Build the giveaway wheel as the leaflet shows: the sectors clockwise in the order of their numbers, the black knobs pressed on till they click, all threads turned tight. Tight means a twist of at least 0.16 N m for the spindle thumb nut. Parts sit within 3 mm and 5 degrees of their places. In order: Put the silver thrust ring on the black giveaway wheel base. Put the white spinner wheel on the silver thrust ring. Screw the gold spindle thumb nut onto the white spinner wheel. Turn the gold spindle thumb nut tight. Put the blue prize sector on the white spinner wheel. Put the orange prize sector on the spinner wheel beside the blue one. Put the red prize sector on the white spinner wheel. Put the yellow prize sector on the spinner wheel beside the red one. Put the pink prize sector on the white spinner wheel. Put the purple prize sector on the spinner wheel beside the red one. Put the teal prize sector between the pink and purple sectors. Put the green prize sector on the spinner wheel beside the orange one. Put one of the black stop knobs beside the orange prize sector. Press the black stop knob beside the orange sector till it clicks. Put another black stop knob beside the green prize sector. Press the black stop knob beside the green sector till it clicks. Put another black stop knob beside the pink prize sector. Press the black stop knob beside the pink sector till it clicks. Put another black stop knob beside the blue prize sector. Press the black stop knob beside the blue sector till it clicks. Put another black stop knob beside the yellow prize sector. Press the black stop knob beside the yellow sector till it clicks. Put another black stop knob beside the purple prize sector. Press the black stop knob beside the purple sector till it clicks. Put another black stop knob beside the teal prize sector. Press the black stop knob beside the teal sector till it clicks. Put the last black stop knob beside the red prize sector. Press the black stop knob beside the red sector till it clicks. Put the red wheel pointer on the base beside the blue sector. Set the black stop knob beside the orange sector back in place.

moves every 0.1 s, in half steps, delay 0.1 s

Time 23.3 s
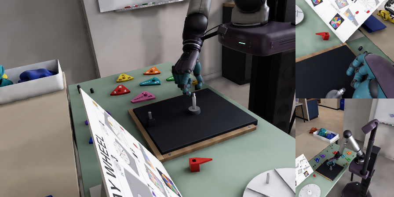C527 R527587429513598482436494423040t518511616i516587619m505545590r490540565l479539560e559455469

Rt499482504i506514502m501555526
Rt499490500m501534507
Ri502502500m501516500
hold
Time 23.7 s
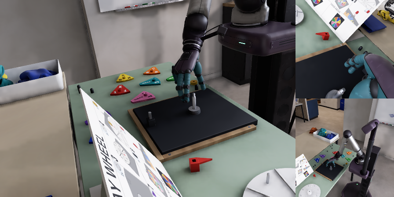C527 R527587429513597482436494423096t516488623i523606624m506602625r490540565l479539560e559455469

hold
hold
R513498475502498501500t500505501i500492501m500494500
R525496443t500511501i500484501m500488500
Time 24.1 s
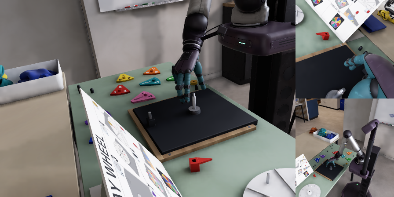C527 R528587428513598482436494423096t515489623i523603625m506605625r490540565l479539560e560455469

R539494405505496504500t500515501i500485501m500488500
R545494384505494505500t500513500i500488500m500488500
R553494372507494506500t499510500i500495500m500489500e577510426
R554494368507494506500i500496500m500495500e591516420
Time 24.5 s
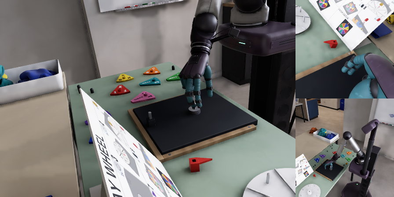C527 R534586412511598485438495421066t515506624i523586625m506588625r490540565l479539560e568455461

R555494366507494506500t500502500i500499500m500500499e604522419
R555494366507494506500t500506500i500496500m500499500e602528425
R555492366507494506500t501500500i501500500m500499500e589530436
R553492365507494506500t500506500i500497500m500496500l500500499e572532445
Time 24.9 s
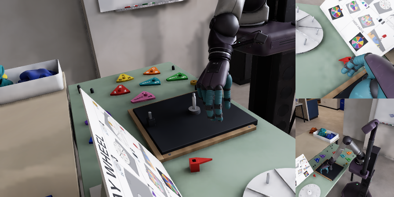C527 R543586390509599490441497419059t515511624i524583625m506586625r490540565l479539560e583459449

R553492365507494506500t500498500i500501500m500498500l501500500e546532455
R553492365504494507500l501500500e522532460
R553492365504494507500t500497500e502534463
R554494368505494505500e490540462
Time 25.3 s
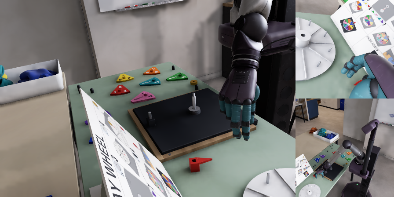C527 R551585368506600494444498417060t515510624i524584625m506584625r490540566l479539559e588464442

R554496368507494506500e485548456
R552498367505494505500e483556451
R552506367505494505500e485570444
R551516371505494505500e488582440
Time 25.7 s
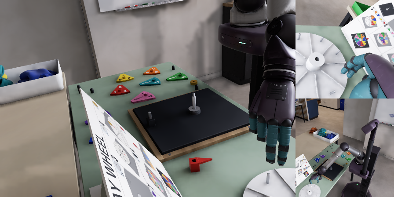C527 R560585346503600498447499415060t515509625i524584625m506584625r490540566l479539559e585472435

R544530390505494505500e485588442
R534538416e489582449
R520532452e493558467
hold
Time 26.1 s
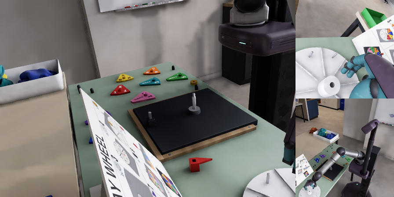C527 R566591330501600500450501414060t515509625i524584625m506584625r490540566l479539559e583485426

hold
R502498501
hold
hold
R499522502
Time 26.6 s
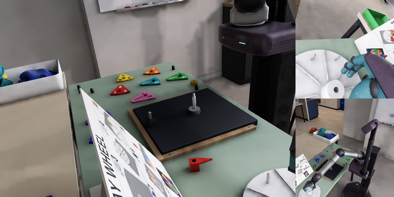C527 R566592329500600500450500414060t515509625i524584625m506584625r490540566l479539559e583486426

R500544500t500505500i500495500m500495500
R499556502
R500550500t500505500i500495500m500495500
R499532502t500504500i500495500m500495500
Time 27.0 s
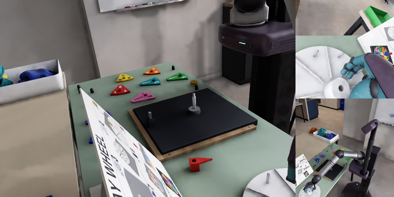C527 R566599329501600500450500414050t515514625i524579625m506579625r490540566l479539559e584491423

R499516502499500502500t500504500i500495500m500495500
Rt500504500i500495500m500495500
Rt500504500i500495500m500495500
Rt500504500i500495500m500495500
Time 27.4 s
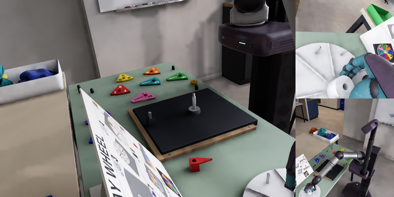C527 R566601329500600500450500414039t515519625i524573626m506572625r490540566l479539559e584493423

Rt500504500i500499500m500495500
Rt500505499i500497499m500498499
Rt501516496i499492498m500494497r500501498l500501498
Rt502525493i499487497m500489496r500500497l500500497
Rt502523494
R501496502t502523494i498487497m499488496r500500497l501500498
Rt502524493m499487496r500500497l501501498
